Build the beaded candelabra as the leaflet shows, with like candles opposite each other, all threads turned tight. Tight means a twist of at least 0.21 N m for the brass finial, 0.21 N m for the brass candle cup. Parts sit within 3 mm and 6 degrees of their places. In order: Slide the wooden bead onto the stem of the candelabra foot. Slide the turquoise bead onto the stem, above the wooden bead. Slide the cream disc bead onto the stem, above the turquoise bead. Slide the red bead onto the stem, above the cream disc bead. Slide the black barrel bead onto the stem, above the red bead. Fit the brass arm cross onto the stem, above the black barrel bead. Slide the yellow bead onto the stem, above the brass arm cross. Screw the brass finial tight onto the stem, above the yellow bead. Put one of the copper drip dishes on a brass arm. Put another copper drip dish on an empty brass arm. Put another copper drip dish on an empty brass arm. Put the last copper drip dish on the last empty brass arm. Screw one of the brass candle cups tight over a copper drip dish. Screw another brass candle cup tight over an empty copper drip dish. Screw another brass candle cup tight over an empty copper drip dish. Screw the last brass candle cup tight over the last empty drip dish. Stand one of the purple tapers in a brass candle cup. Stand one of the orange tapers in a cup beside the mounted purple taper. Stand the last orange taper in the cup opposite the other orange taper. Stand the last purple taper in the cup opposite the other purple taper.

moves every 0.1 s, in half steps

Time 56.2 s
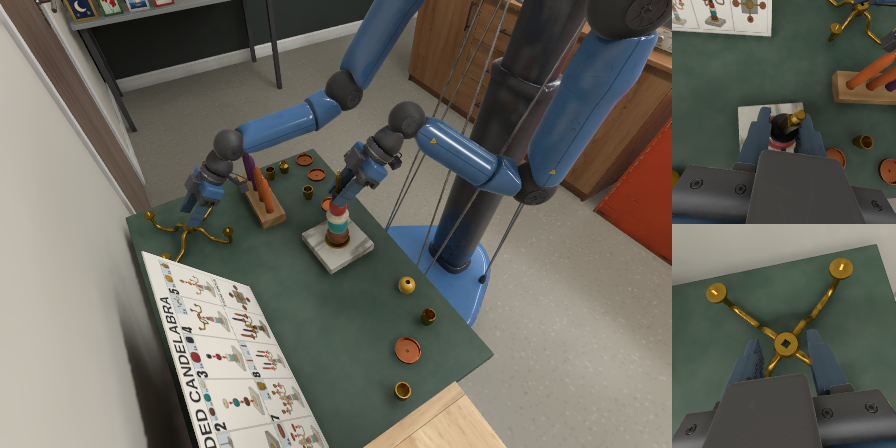C550 R402678401443575465448500585048e504618461 L499648394437574476464500593035e609635394

R484538490
R491526495500500500500
R496512498
hold
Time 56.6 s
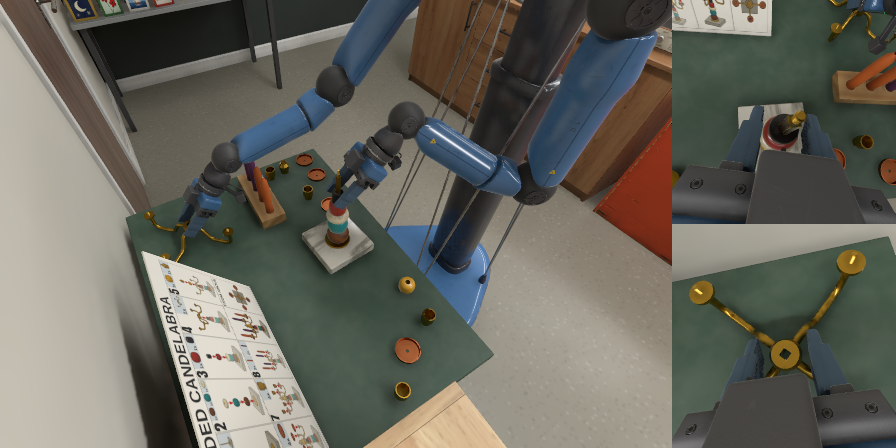C550 R400684400442574465449500586048e499614458 L499648393437574476464500593043e609635394

hold
R500500500500500500470
hold
hold
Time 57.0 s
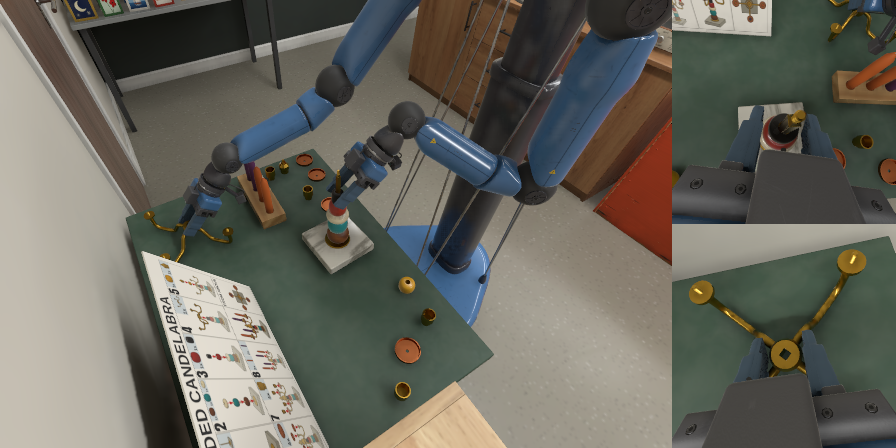C550 R400684400442574465449500586034e499614458 L499648394437574476464500593043e609635394

hold
hold
L500500500
hold
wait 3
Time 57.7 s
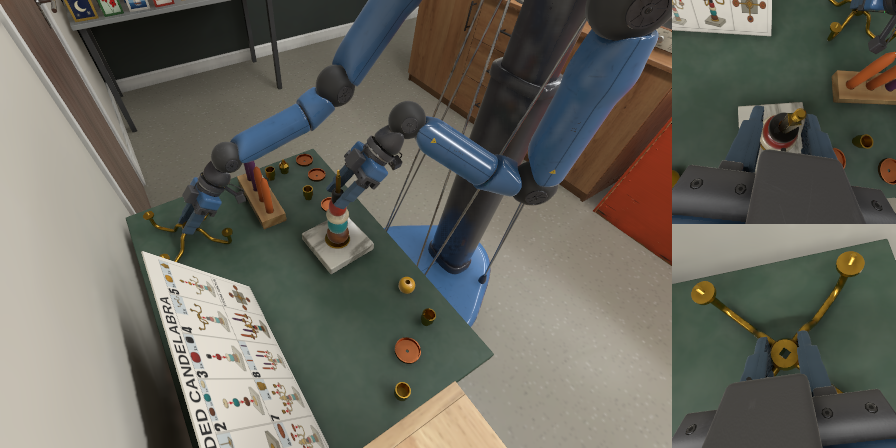C550 R400683400442574465449500586030e499614458 L499648394437574476464500593043e609635394

hold
hold
R503490500 L508488504
R504470499500498500500 L521476507498500501500
R509432493498494501500 L539472510
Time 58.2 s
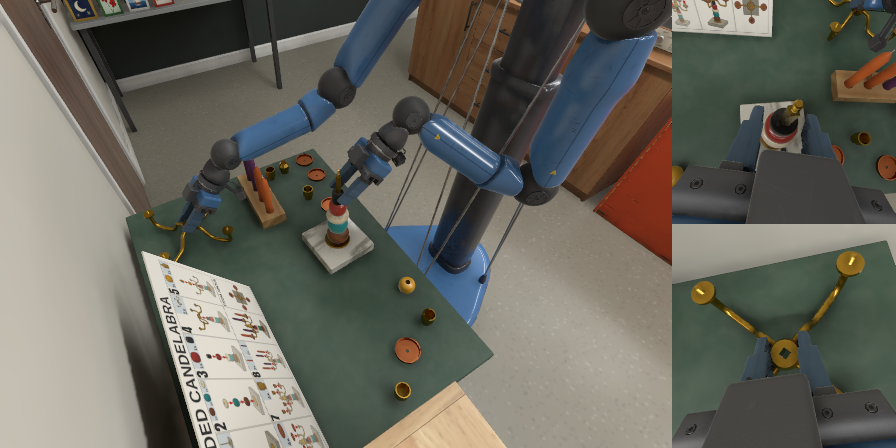C550 R400680399443574465447500585030e501616459 L502645394437574476464500593043e610635394

R521404488498488504500 L555478508500502503500
R544396485498484504500 L566504493
R564402488500482500500 L568532477500502500511
R579414491502478499500 L562548453500504500500
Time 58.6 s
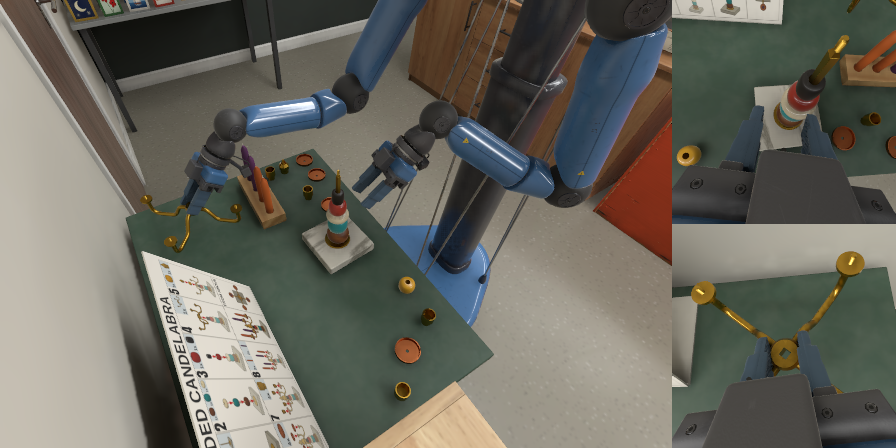C550 R412659397448574458437500578030e509622462 L516648391436573477466500594045e624633390

R587426495502476499500 L554554437
R594436500500476500500 L551552426
R598442504500476500500 L550548422
R602446506500476500500 L552544423499500498500
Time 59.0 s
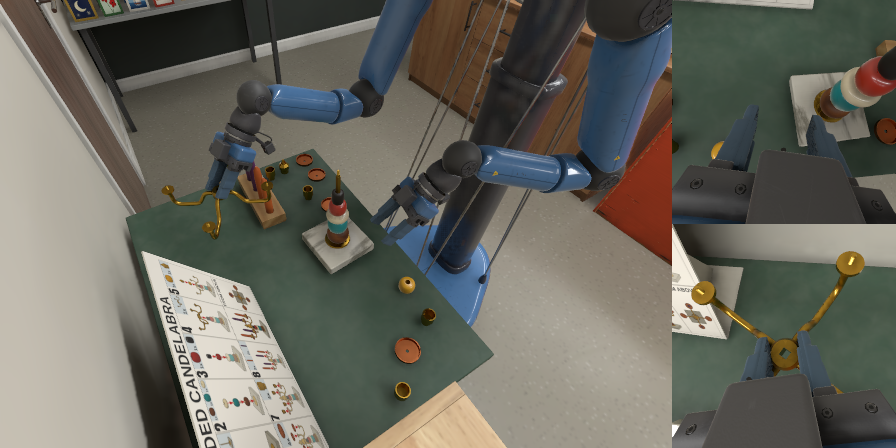C550 R432647397457576451424499565029e520628467 L527659375436573478467499594054e642628398

R605448506498476501500 L555544428499498498500
R606452505497476500500 L559552436500496497500
R606454505497476500500 L559562446
R606454502498476501500 L545564464499498498500
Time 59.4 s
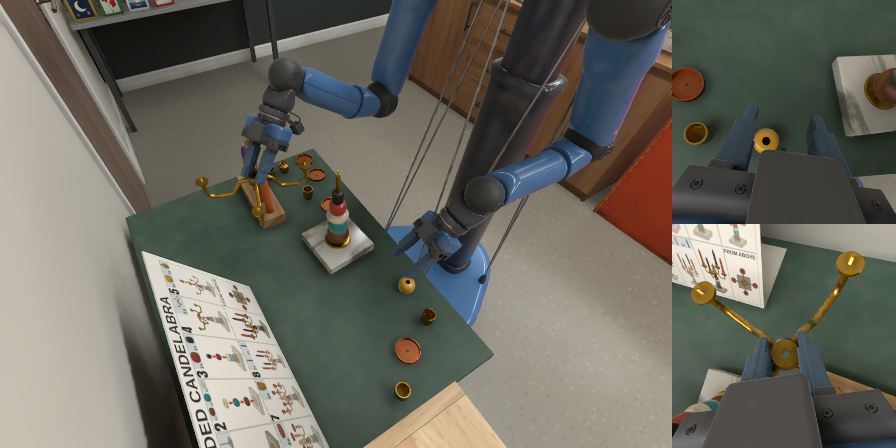C550 R456637399466575443414500551029e530632473 L539672362437574477465500594054e643624417

R607454500498476501500 L529562482
R607454497498476501500 L515548493500498500500
R607452494497474500500 L506530498500498500500
R608452488497474500500 L503514500
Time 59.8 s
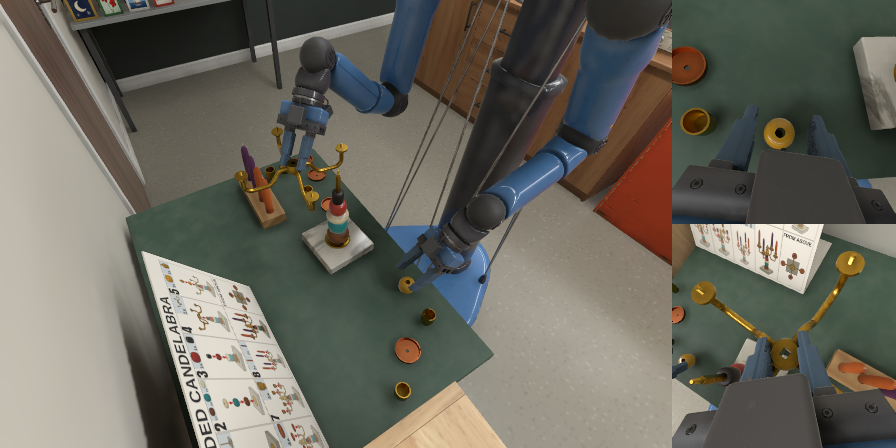C550 R479628398477575437406500534029e538634476 L541681360437574476464500593054e641623421

R604450484498476501500
R595452481498478501500
R582458478499480498500
R559472481499484498500
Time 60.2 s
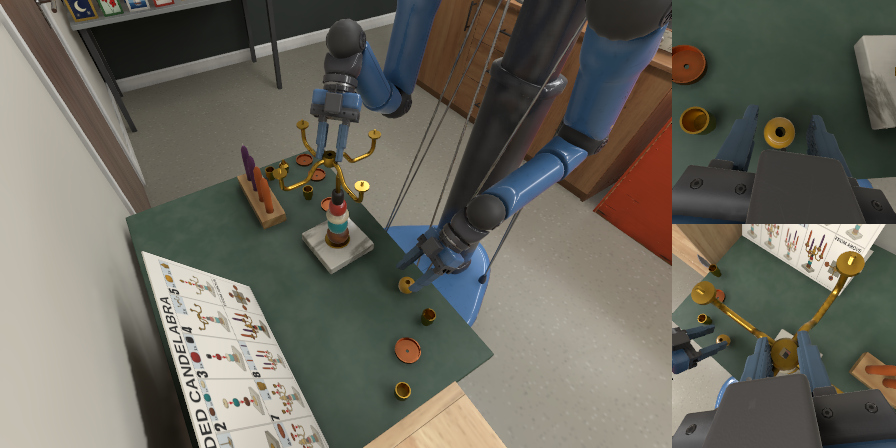C550 R498619393487575435402500520029e540634475 L542681360438574476464500593054e642623421

R536486487500490500500
R517502492
R506512498
R501510502
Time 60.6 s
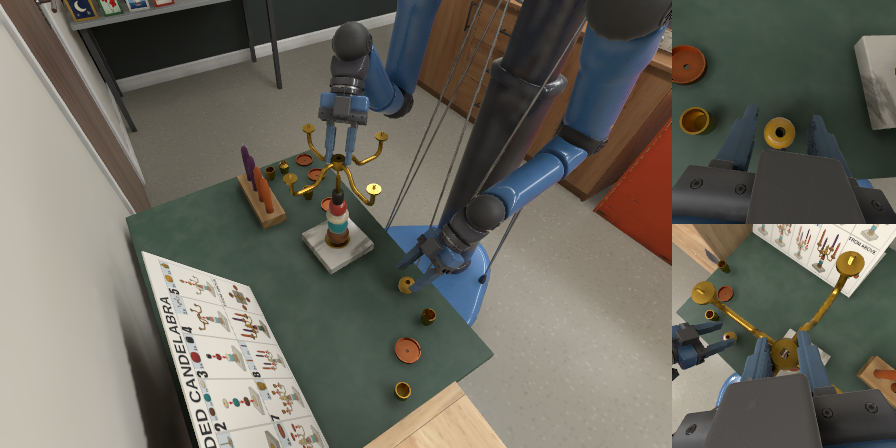C550 R501621392489575435401500517030e541634475 L541681360438574476464500593054e642623421

hold
hold
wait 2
R502504499497498500500
R502510499496498501500
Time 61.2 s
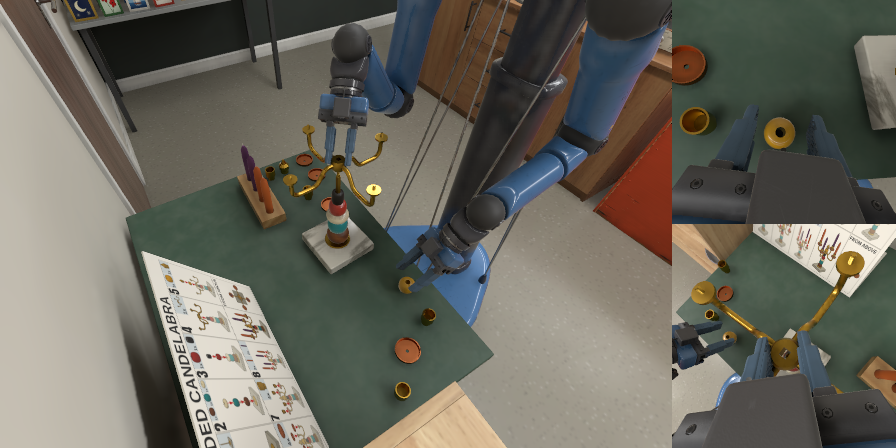C550 R501622392489574434401500516029e542634476 L541681360438574476464500593054e642623421

R501514502
R501516502
R501520502
R501522502
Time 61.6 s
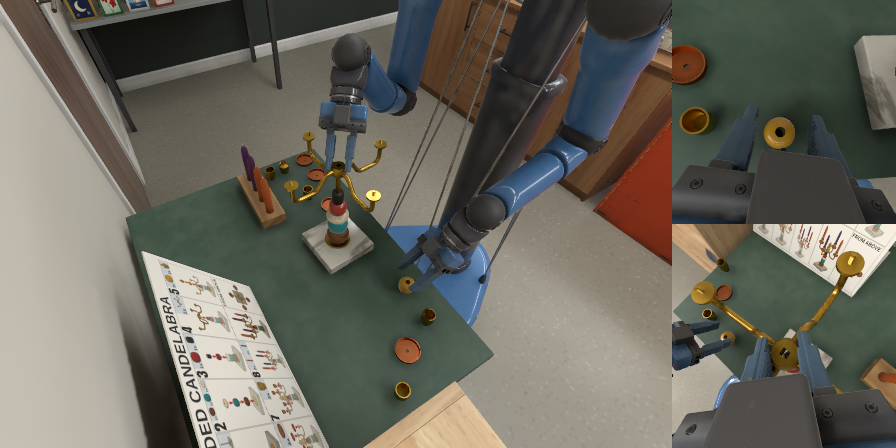C550 R501626392489574433401500516030e544635479 L541681360438574476464500593054e642623421

R501528502
R501532502
R502538499
R502536499
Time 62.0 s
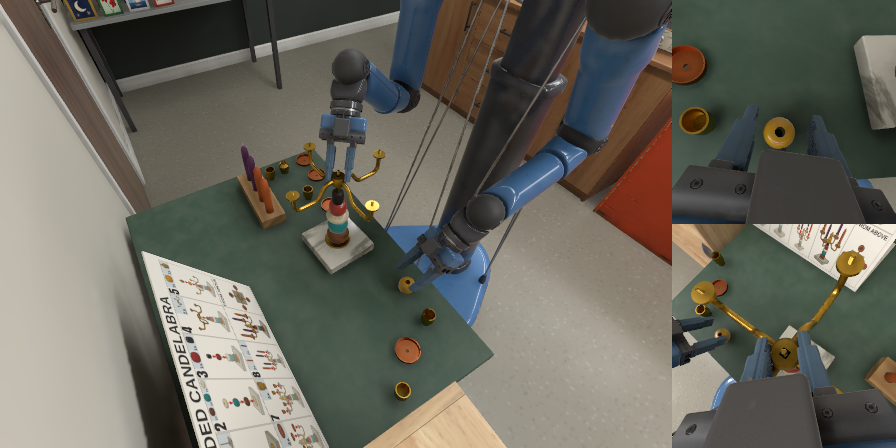C550 R501634392489574433401500516029e548635484 L541681360438574476464500593054e642623421

R503528500
R503520500
R502510499
hold
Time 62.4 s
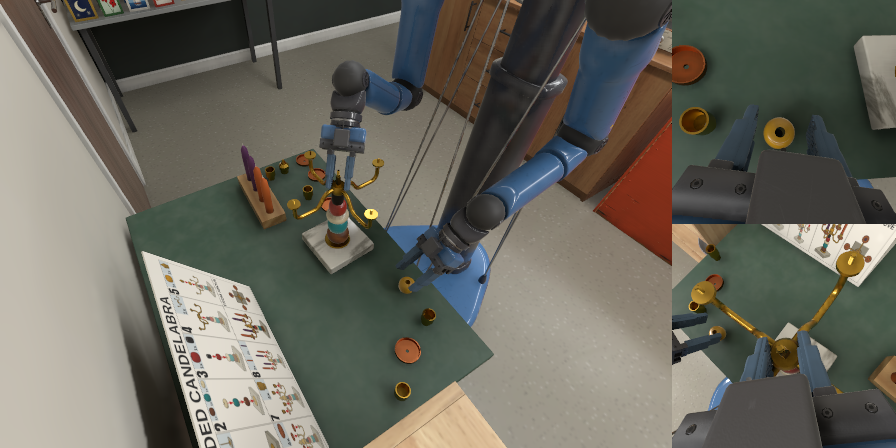C550 R501639392489574433401500516029e550635487 L541681360438574476464500593054e642623421

hold
R502500499500500500519 L500510500
L500522500
L499532498
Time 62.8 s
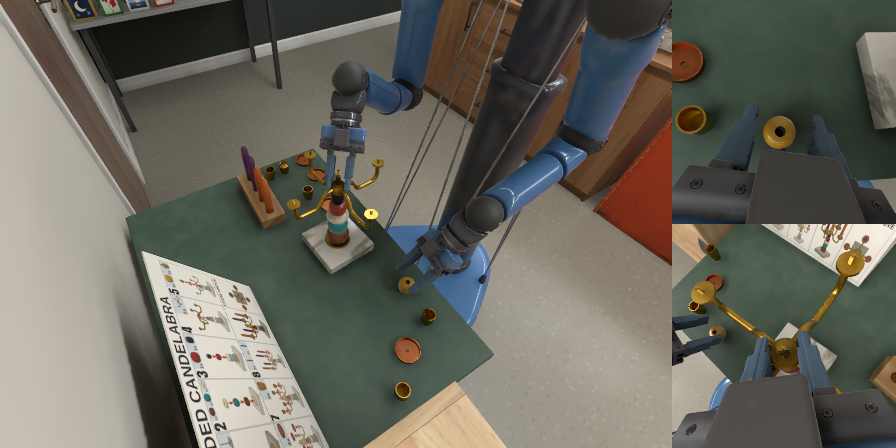C550 R501639392489574433401500516029e550635486 L541684360438574476464500593054e641624420

L500538497
L502532499
L501520502
L501508502
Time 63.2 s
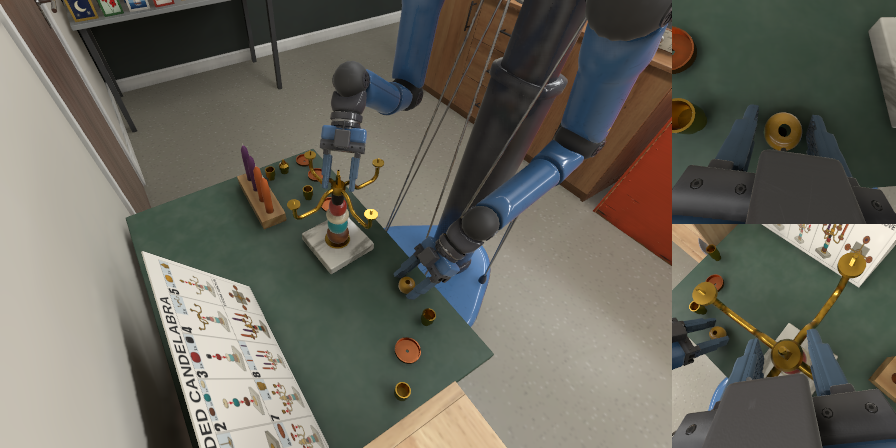C550 R501639392489574433401500516048e550635486 L541690360437574476464500593054e640625420

hold
L500500500
L500500500500500500480
hold
hold
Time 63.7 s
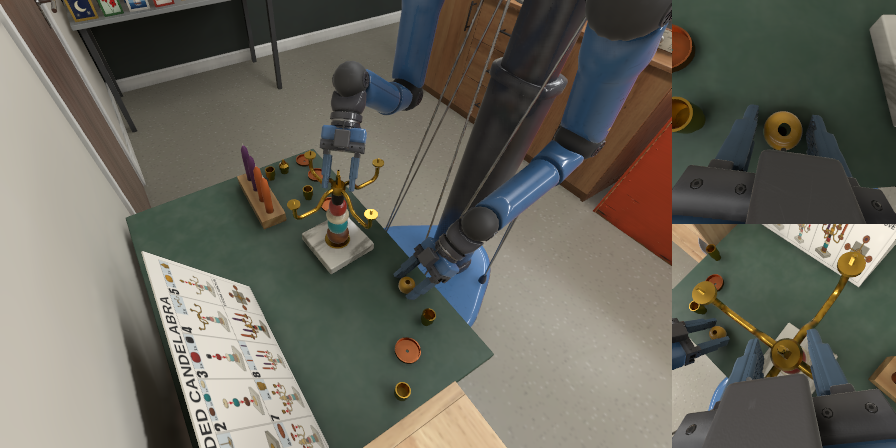C550 R501639392489574433401500516048e550635486 L541691360438574476464500593054e640625420

hold
hold
hold
hold
L500500500500500500492
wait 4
R501488507 L500484500
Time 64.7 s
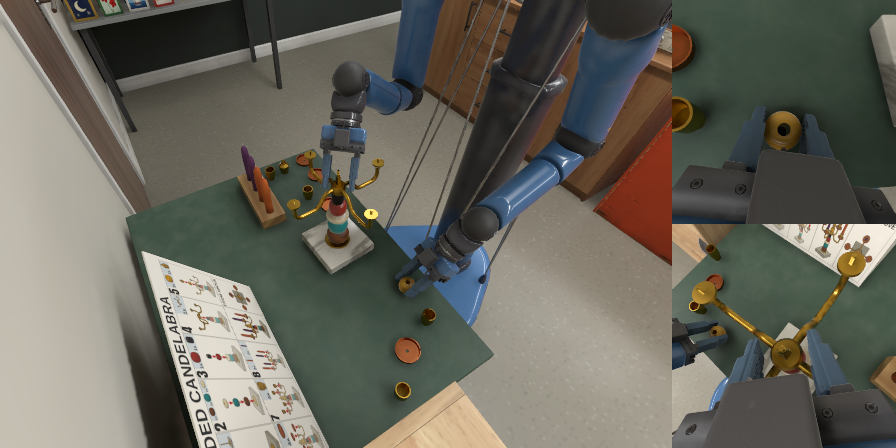C550 R501639392489574433401500516048e550635486 L541691360438574476464500593039e640625420

R499474518 L498464501498500501500
R493458536500502500500 L491438502500500503500
R485450555502504499500 L483416508500500503500
R468454569504508499500 L473412527500500500500
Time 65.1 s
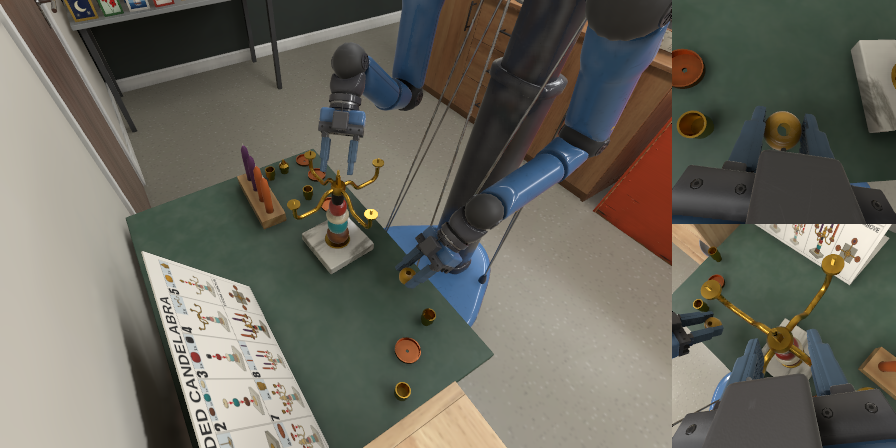C550 R500631399488574434402500517048e549635486 L540678361437573476464500593039e643623419

R449466574507512499500 L463418547502500496500
R435482572509518498500 L460422559
R425494570510522497500 L462426565
R421504568510524497500 L462426565
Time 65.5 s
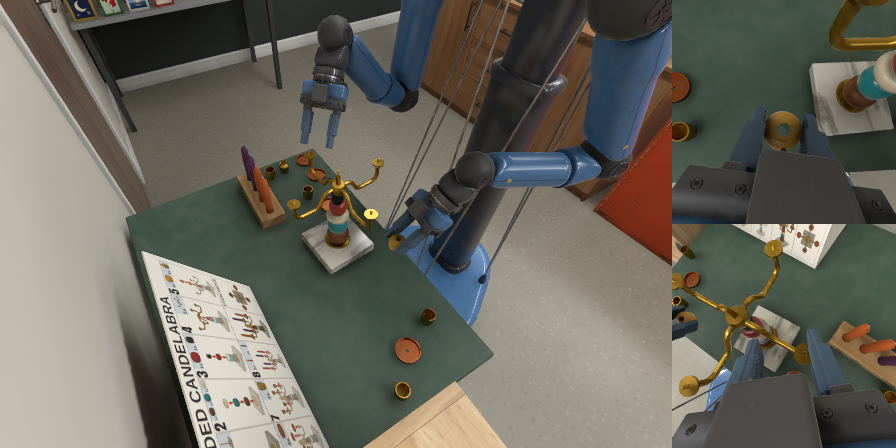C550 R487626415482578440404500530048e546635484 L532661373438575476464500593039e646625402

R418514565510526497500 L458422564
R419526562510526497500 L456420558
R422534562510526497500 L453418553
R429546561509526495500 L448418547498502501500
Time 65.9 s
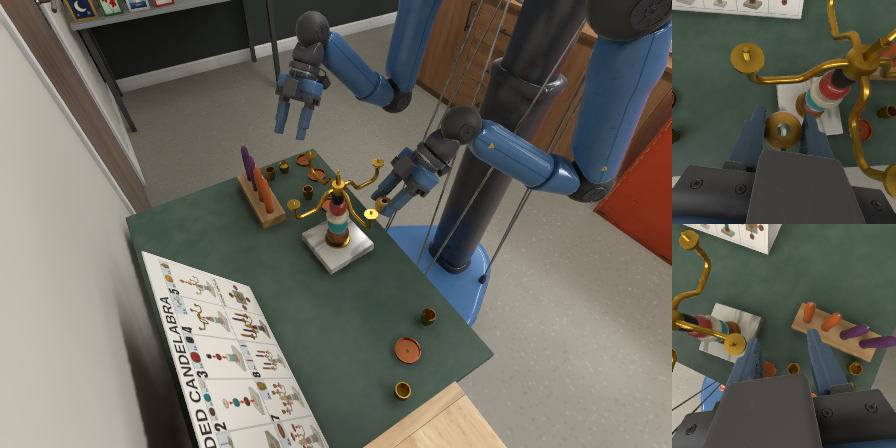C550 R470631429473582449412500547048e541635483 L523643386438575476464500593039e632631391

R439554558511524494500 L443418540
R456556550509520495500 L435420531501500502500
R469550542508516497500 L431424522
R483538526504512499500 L435436511500500500500
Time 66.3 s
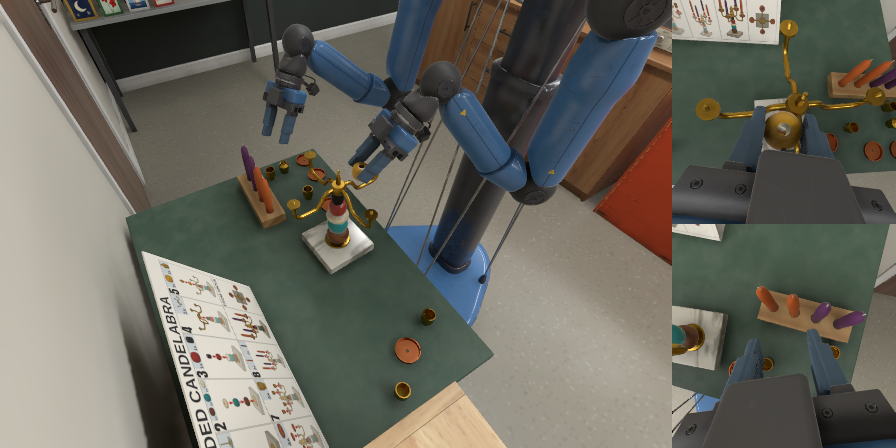C550 R460642440470586459420501560048e542635484 L509625393437574476464500593039e605635395

R491524515503508500500 L441450503
R498512507 L458470498
L475490497500500500500
L489508499
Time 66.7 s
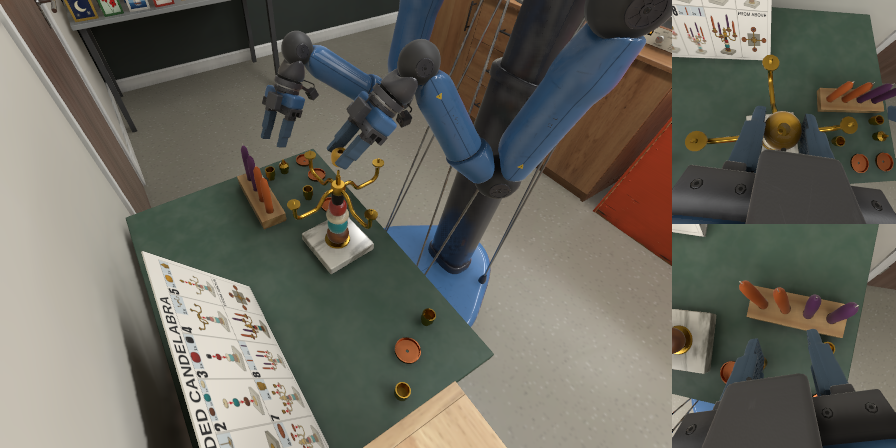C550 R458646442469586461422500562048e543635485 L499619393437574476464500593039e590634397

L497518500
L501514502
hold
L500500500
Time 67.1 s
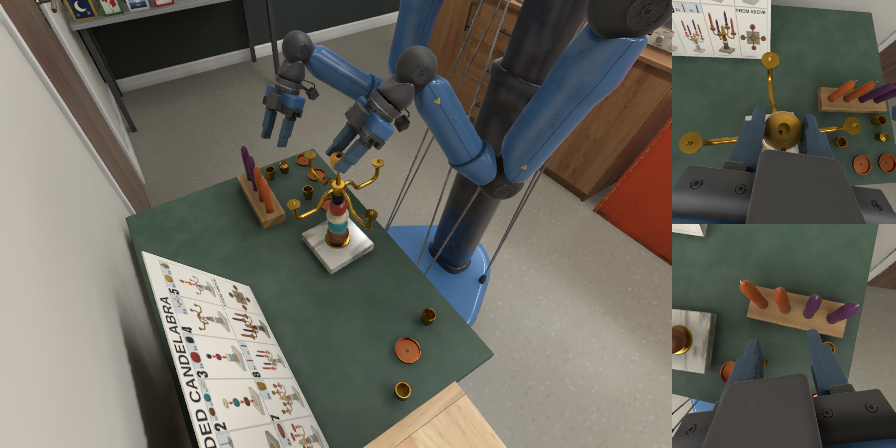C550 R458646442469586461422500562048e543635485 L499621394437574476464500593039e592634397

hold
hold
L500506500
L499514498
L499520498
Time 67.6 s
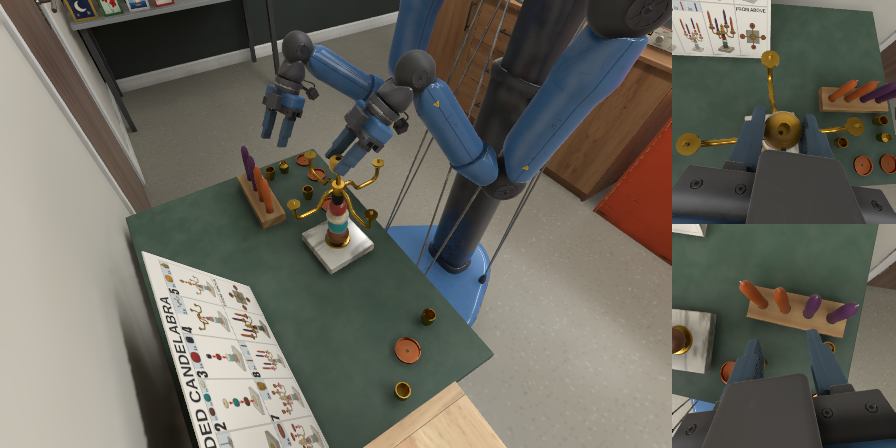C550 R458646442469586461422500562048e543635485 L499624393437574476464500593039e593634397

L500524500
L500524500
L500524500
L503526500
